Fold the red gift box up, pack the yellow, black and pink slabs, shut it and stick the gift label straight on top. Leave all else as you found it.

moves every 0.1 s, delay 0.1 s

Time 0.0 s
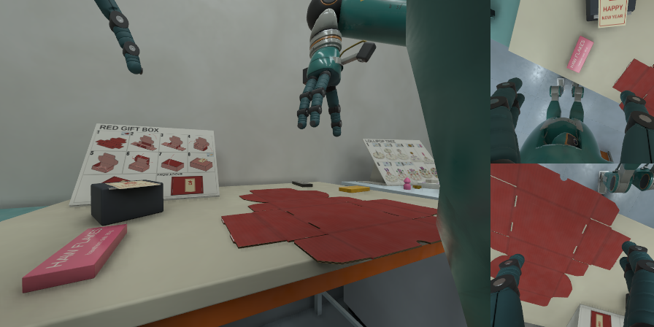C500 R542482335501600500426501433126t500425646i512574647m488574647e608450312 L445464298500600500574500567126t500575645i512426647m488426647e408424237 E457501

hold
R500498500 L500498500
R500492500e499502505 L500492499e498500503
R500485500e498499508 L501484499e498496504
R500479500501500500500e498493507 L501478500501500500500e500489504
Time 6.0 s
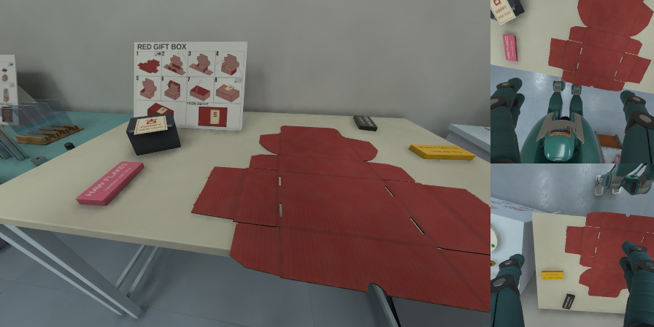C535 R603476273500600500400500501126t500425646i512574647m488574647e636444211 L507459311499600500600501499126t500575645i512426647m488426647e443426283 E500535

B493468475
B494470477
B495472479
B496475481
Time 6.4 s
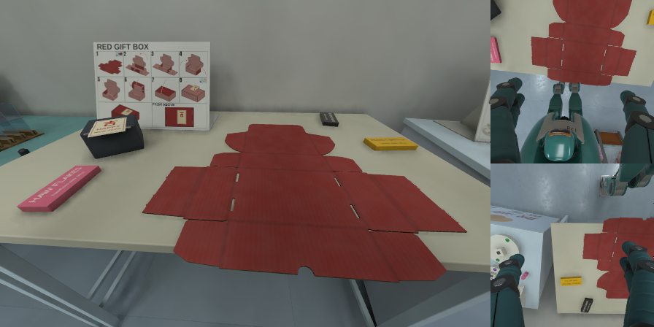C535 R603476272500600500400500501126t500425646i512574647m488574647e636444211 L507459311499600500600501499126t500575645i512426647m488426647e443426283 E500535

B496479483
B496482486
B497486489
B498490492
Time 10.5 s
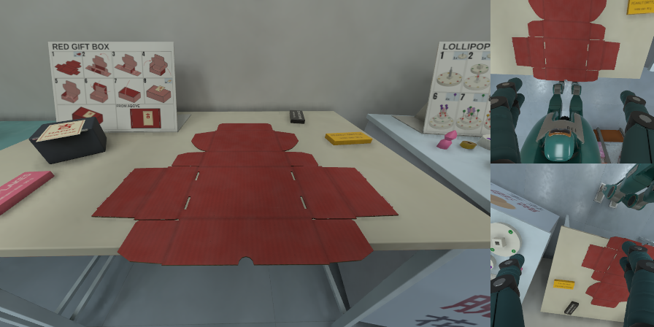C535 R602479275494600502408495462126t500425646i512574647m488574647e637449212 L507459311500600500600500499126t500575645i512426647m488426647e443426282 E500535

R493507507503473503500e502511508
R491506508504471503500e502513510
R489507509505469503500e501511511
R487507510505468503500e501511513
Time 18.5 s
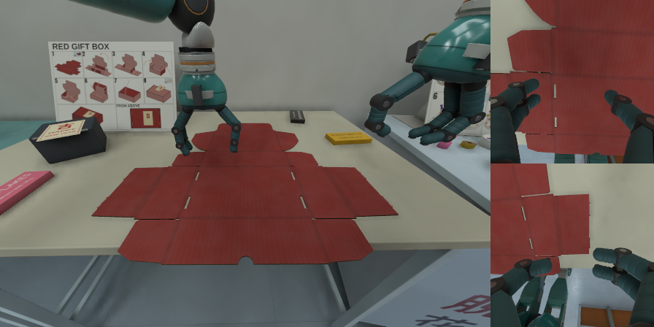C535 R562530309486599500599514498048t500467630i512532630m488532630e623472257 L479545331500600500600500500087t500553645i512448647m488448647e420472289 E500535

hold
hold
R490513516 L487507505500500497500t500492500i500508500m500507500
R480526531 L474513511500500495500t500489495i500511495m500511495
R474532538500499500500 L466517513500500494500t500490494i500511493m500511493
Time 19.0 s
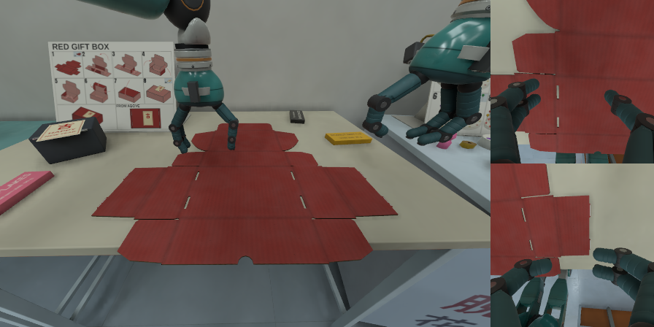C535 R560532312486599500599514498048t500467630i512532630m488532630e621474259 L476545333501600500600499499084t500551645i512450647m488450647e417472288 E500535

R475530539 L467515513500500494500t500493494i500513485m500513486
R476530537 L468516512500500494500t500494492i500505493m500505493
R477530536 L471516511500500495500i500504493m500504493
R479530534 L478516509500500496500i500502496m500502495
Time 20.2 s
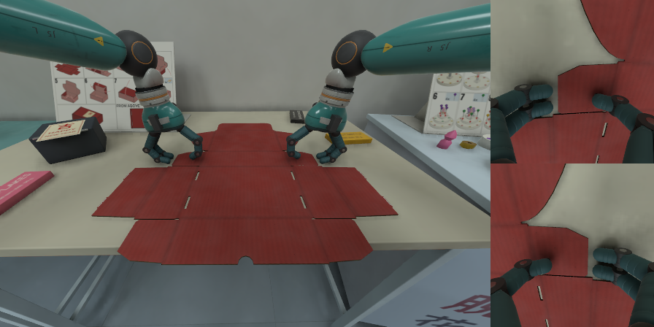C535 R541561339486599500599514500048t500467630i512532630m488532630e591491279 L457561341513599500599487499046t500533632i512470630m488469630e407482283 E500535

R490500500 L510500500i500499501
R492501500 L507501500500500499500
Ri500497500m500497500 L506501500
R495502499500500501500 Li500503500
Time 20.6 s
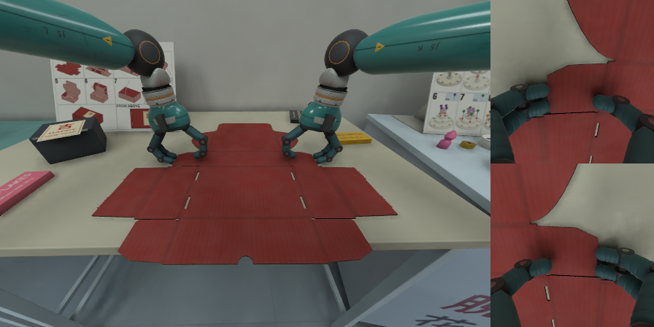C535 R539561340487599500599513500051t500467629i512535631m488535631e589491280 L459560341513599500599487500050t500533630i512465631m488465631e409482284 E500535

Ri500495500m500495500 Li500504500m500504500
Ri500494499m500494500 Li500505500m500505500
R496501500i500493499m500493500 Li500506499m500506499
R495497500 L504497500m500507499
R494491499i500492499m500492499 L505491500i500507499
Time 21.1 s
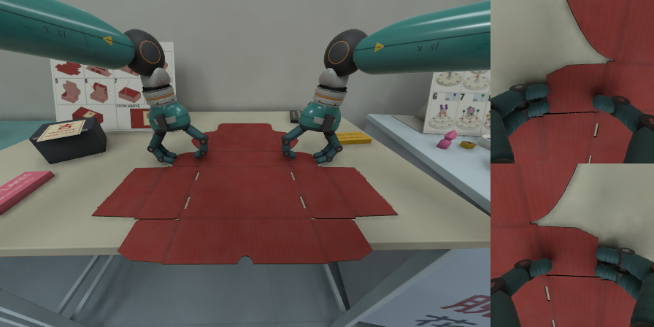C535 R539561340487599500599513500051t500467630i512535631m488535631e589491280 L460560341513599500599487500051t500533630i512465631m488465631e409482284 E500535

R492483499 L508483500i500507499m500507499
R489477500i500492498m500492498 L511477499i500508499m500508499
R484476500i500491498m500491498 L515477499m500509498
R481479500 L519480499i500509498m500510498
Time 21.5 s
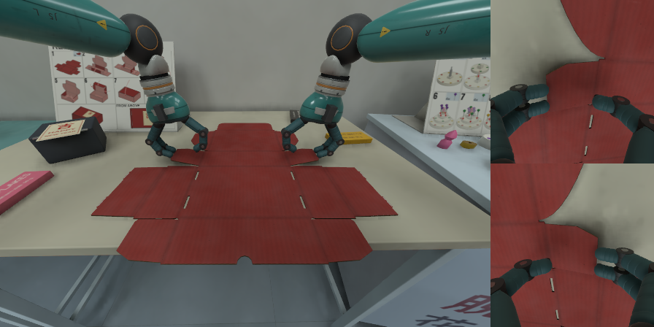C535 R538555340487599500599513499050t500467629i512535631m488535632e590488281 L460554341513599500599487500051t500533630i512465631m488465631e408479284 E500535

R477482499i500491498m500491498 L523483499i500509498
R476487499m500491498 L524487499i500510498m500510498
R482495499 L518495499m500509499
R493502500 L507501499
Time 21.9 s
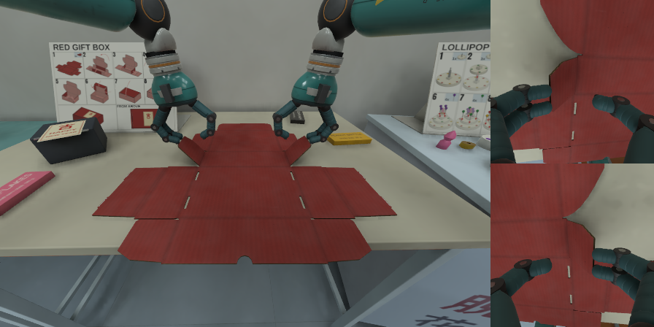C535 R531546340487599501599513500046t500467629i512530629m488530629e587484283 L467545341513599500599487500046t500533630i512470629m488470629e412475286 E500535

R507503500m500498501 L493503499i500502502m500502502
R518502500i500501502m500500502 L482503499i500499503m500499503
R522505500i500503502m500502502 L478506499i500497503m500497503
R522509500i500504502m500504502 L478509500i500495501m500496501
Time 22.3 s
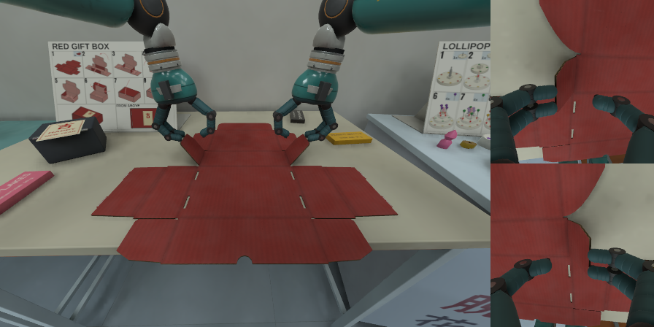C535 R532546340487599500599513500042t500467629i512526629m488526629e589484283 L466545341513599500599487500041t500533630i512475629m488475629e410475285 E500535

R519516499i500505501m500505501 L481516500i500495500m500495500
R515520500 L484520500i500496500
R508523501m500503500 L492524500m500497500
R502523500 L499523500
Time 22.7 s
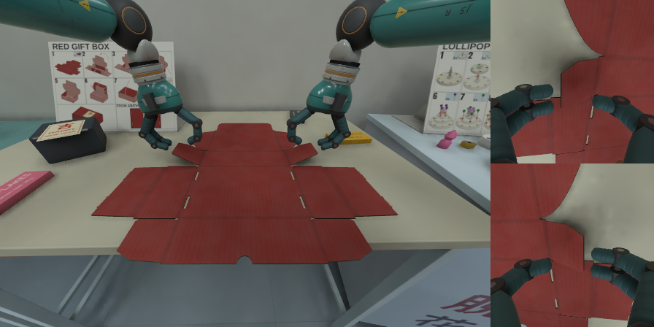C535 R541552339486599500599514500046t500467629i512531631m488530630e593486280 L457551341514599500599486500046t500533630i512469631m488470631e405477283 E500535

R499516499 L502516500i500499500
R498506500 L502506501
R489501502 L511501501
R480500503500500501500 L519500502
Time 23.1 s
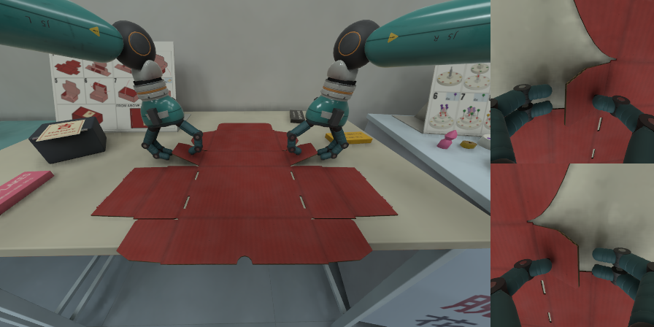C535 R541558339486599500599514500048t500467629i512532631m488532630e592489279 L457557341514599500599486500048t500533630i512468631m488468631e406481283 E500535

R479493503500500504500 L520493503500500496500
R484485501500500507500 L517485502500500493500
R485481500500500510500 L515481500500500490500
R483483500500500512500 L517482499500500488500
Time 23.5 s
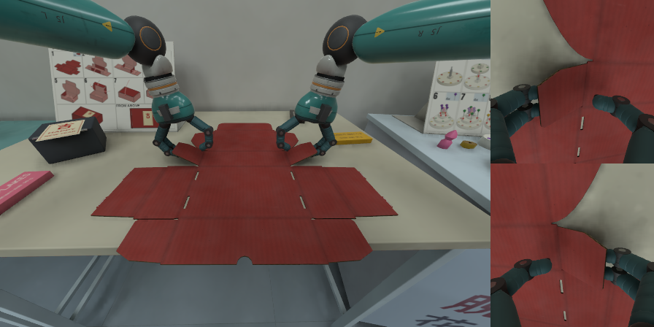C535 R533555340481598500598519500048t500467629i512532631m488532630e589489281 L465554342519598500598481500048t500533630i512468631m488468631e410481284 E500535

R481487499500500512500 L519487500500499488500
R478490499500498511500 L522490501500498488500
R476496498499494509500 L524496501500494491500
R476502497499490506500 L525502502500490494500
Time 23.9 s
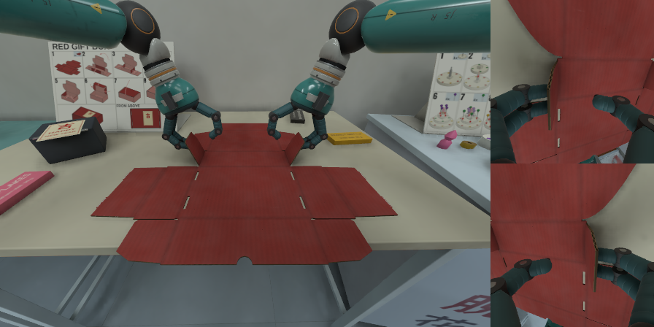C535 R525548340465594500594535501048t500467629i512532631m488532630e589490280 L473548342535594500594465501048t500533630i512468631m488468631e408482283 E500535

R477508496500486504500 L523508503500487496500
R479513497500485503500 L520513504501485496500m500501500
R483519497499489502500 L516518503501489497500
R488520499499494502500 L512520501501494498500
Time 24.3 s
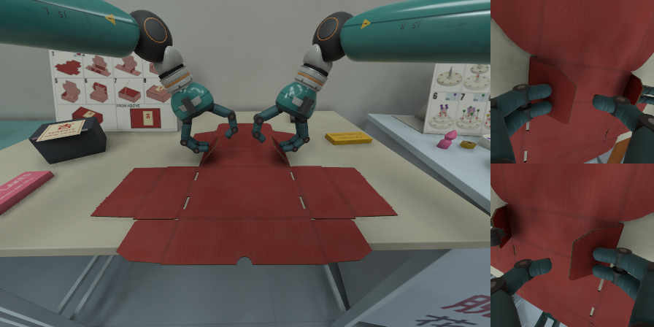C535 R515551339459591492589542517048t500467629i512532631m488532630e581492282 L483550344541591508589458517048t500533630i512468631m488467631e411485284 E500535

R494514500500498501500 L507514500
R498505500 Lm500501500
L500501500500500500500
R501499500500501500500 L498499500
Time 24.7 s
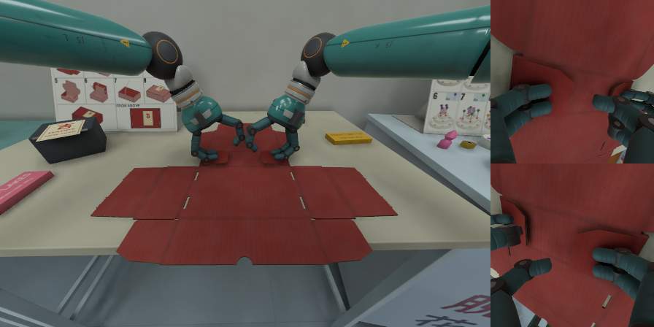C535 R512556339458590489587544522048t500467629i512532630m488532630e577495283 L486556344542590511587456521048t500533630i512468631m488468630e413488284 E500535

R506488501500504499500 L494488499499504501500
R512477502500507498500 L488477499500508502500
R518477503501511498500i500501501 L482477498500511503500m500499501
R522487503500514497500 L478487496499513504500
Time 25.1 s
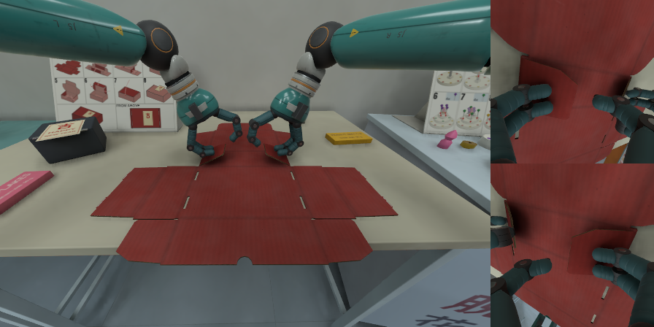C535 R514551339459591492589542517048t500467629i512531630m488532630e581492283 L484551343542591508589458517047t500533630i512468631m488469630e411485284 E500535

R528496503500513494500 L473495497499513505500m500499500
R529499499500509492500 L471499495500510508500
R519502479500505489500 L481502476499505512500
R506503457500502486500 L494503455499502515500e485483496
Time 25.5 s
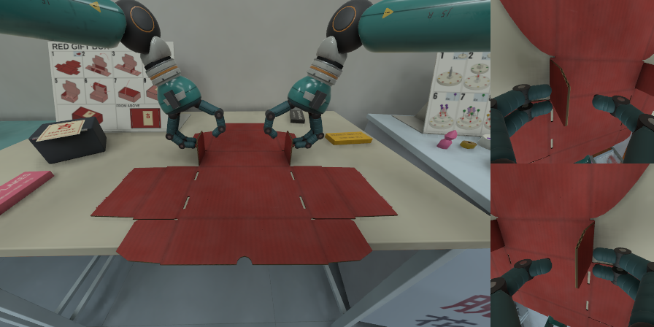C535 R525548340465594500594535501048t500467629i512532631m488532630e590489280 L473547341535594501594465501048t500533630i512468631m488468631e407481283 E500535

R501503445500500486500 L500503445499500514500
R501503444500500489500 L500502444500500511500
R502503445499500493500 L498502445499500506500
R502501445 L497501445
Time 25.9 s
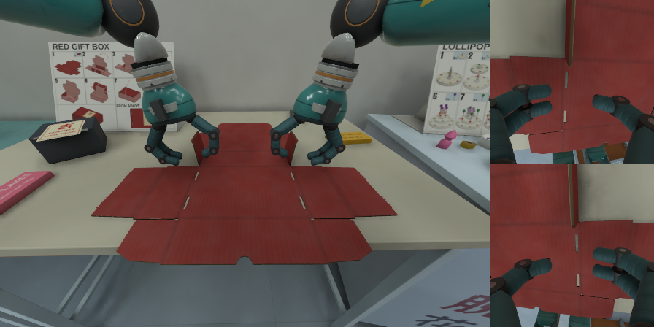C535 R527549322482598501598518500048t500467629i512532631m488532630e598487277 L471548324518598500598482500048t500533630i512468631m488468631e400475281 E500535

R502500445 L497501445499500501500
R505502448 L496502447
R518508461 L483508461
R530516476 L471516476
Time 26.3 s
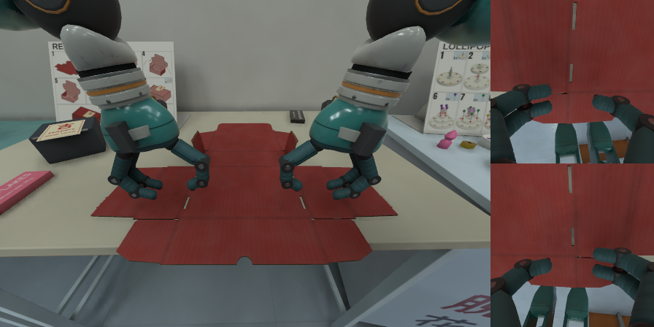C535 R529550296486599501599514500048t500467629i512532631m488532630e607488270 L469549298514599501599486500048t500533630i512468631m488468631e392474276 E500535

R530520486 L470520486
R523520490 L476520490e484502484
R513519495 L487519494e493504492
R504517499 L497517498e500507499
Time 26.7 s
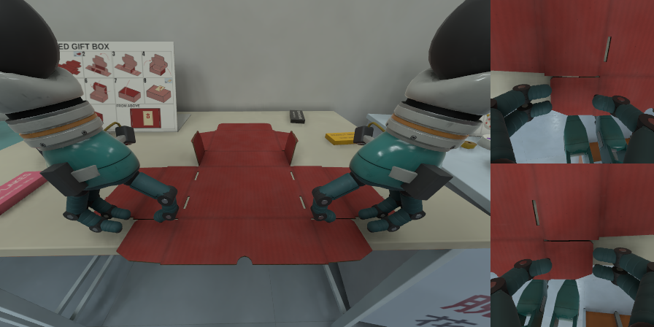C535 R540557288486599500599514500048t500467629i512532631m488532630e617489261 L457556290514599500599486500048t500533630i512468631m488468631e382475267 E500535

R500511500 L501511500
R498504500 L501504501
R495504500i500501501 L504503500
R491504500 L508503500
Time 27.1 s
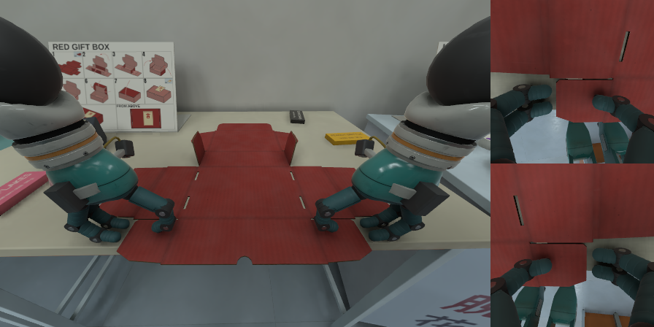C535 R541561288487599500599513500047t500467629i512531630m488532630e617491260 L456561289513599500599487500047t500533630i512468630m488468630e383477267 E500535

R489504500m500501502 L511503501
R490503500 L510502501i500499502m500499502
R492503499i500500502 L508502500m500500502
Rm500498502 L506503500i500502502m500502502
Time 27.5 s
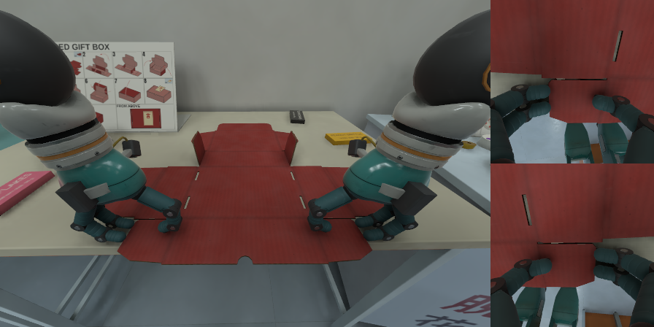C535 R539561288488599500599512499050t500467629i512534630m488534630e615492262 L459561289512599500599488500050t500533630i512466630m488466630e385478269 E500535

Lm500504502
Ri500496501m500496502 Li500504502
Ri500495501m500495502 Li500505502m500505502
R495501499m500494502 L505500500i500506502m500506502
R495496499i500494501 L505496500i500506501m500507501
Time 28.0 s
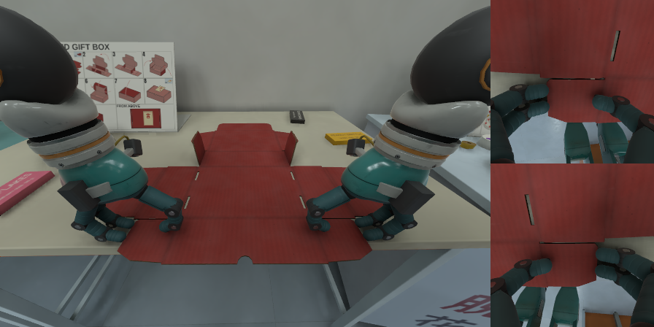C535 R538561288488599500599512500051t500467630i512535630m488535630e615492262 L459560289512599500599488500051t500533630i512465631m488465631e385478270 E500535

R494491499i500493501m500493501 L506491500i500507500
R493486500m500492500 L508485500i500508499m500508499
R490481500i500491498m500491498 L510481501m500509498
R488480500i500490497m500490497 L512480500i500510497m500510497
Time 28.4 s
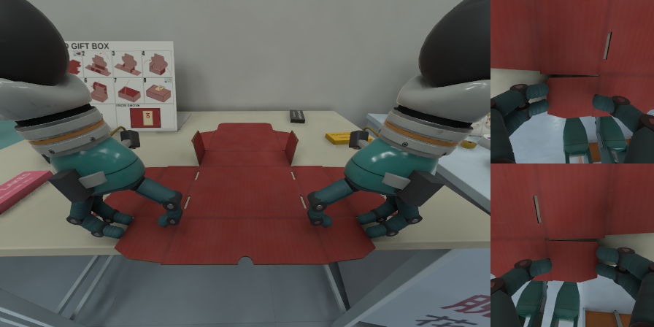C535 R538556288488599500599512499053t500467630i512537633m488537634e615490262 L460556289512599500599488500052t500533630i512464633m488464633e385476270 E500535

R484482499i500489496m500488496 L516482500m500511497
R481483499i500488496m500488496 L518484500i500511496m500512496
R478486499m500487496 L521487500m500512496
R478490499i500488497 L522490500i500511497
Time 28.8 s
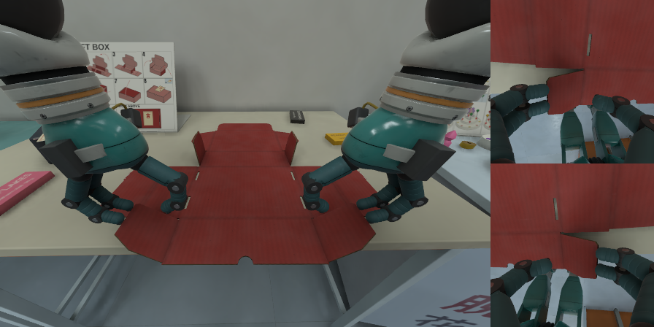C535 R534548288488599500599512499050t500467629i512534631m488535631e613487266 L464548289512599501599488500050t500533630i512466631m488466631e387473272 E500535

R484497500m500489498 L516497500i500510499m500510498
R493503500m500493500 L506502500m500507500
R507503500i500498502m500498502 L493503500i500502503m500503502
R518503500i500502504m500501504 L483503501i500498504m500499504
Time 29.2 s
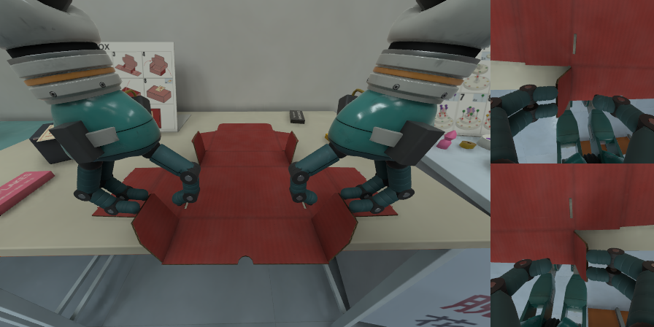C535 R530545288487599500599513500039t500467629i512523626m488523626e609487269 L468545289513599501599487500040t500533630i512476626m488476626e390472274 E500535

R522506500i500504504m500504504 L478506501i500496504m500497504
R522509500i500506502m500506502 L478509500i500495502m500494502
R519515499i500506501m500506501 L481515499i500494501m500494501e488500488
R515520500i500505500m500505500 L485520500m500495500
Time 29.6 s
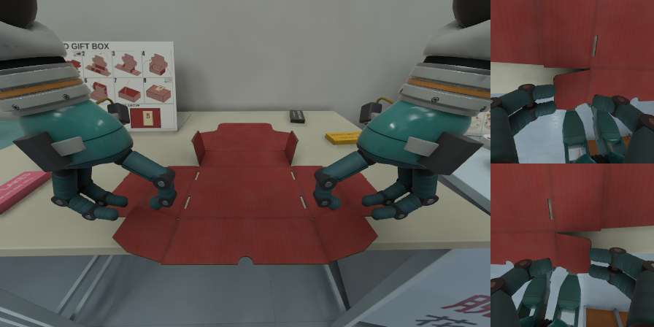C535 R539548288486599500599514500044t500467629i512528631m488528630e616485263 L459548289514599500599486500044t500533630i512472631m488472631e383471269 E500535

R507524501 L492524500i500497500m500497500
R501524500 L499524500
R499516500 L501516500
R498506500 L502505500
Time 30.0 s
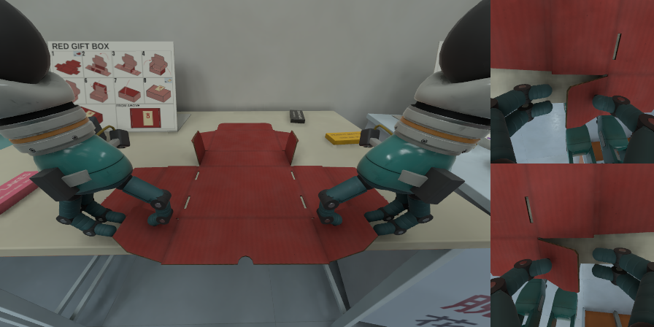C535 R541558287486599500599514500048t500467629i512532631m488532631e618489260 L457557289514599500599486500047t500533630i512468631m488468631e382475267 E500535

R489501499 L511501499
R481499498500500501500 L520500499500500499500
R480492499500500504500 L520493499500500496500
R483485500500500507500 L517484500500500493500
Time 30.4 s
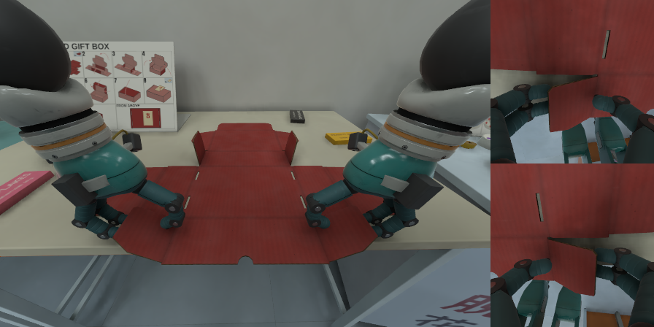C535 R536557287485599500599515500048t500467629i512532631m488532631e615491262 L462557289515599500599485500048t500533630i512468631m488468631e385478269 E500535

R484482499500500510500 L515481500500500490500
R483483499500500512500 L517482500500500488500
R481486499499499512500 L519486499499499487500
R479490500499498511500 L521490500500498488500
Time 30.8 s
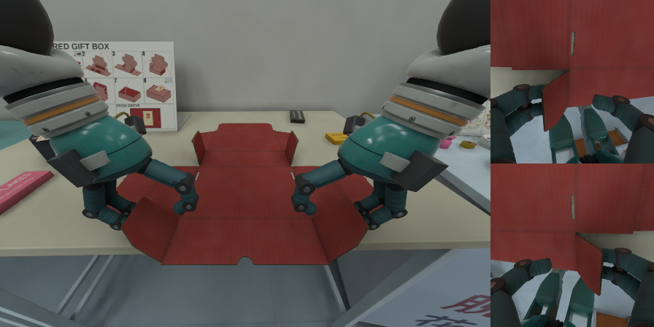C535 R528550287470596500596530500048t500467629i512532631m488532630e615491261 L470549289530596500596470500048t500533630i512468631m488468631e383476268 E500535

R476496499500494509500e493504505 L523496502500495491500e505505504
R475502497500490506500 L525502502500490494500
R477508497500486504500 L523508504500486496500
R480514496499485504500 L521514503500485497500
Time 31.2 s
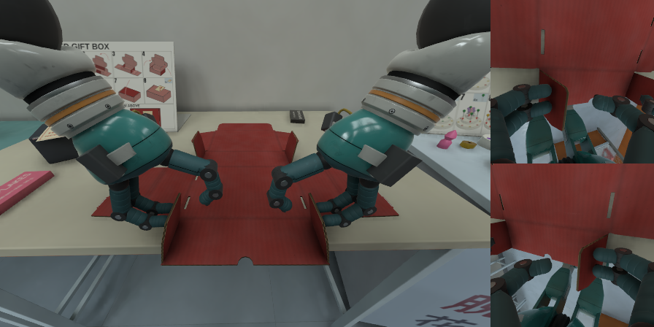C535 R518549286460592496591540510048t500467629i512533630m488532630e613493263 L480548290540591504591459510048t500533630i512468631m488468631e385479269 E500535

R484518497499489503500 L517518502501489497500
R488520498500495502500 L512520501501495498500
R493513499 L506513500
R498505500500500500500i500499501 L502505500
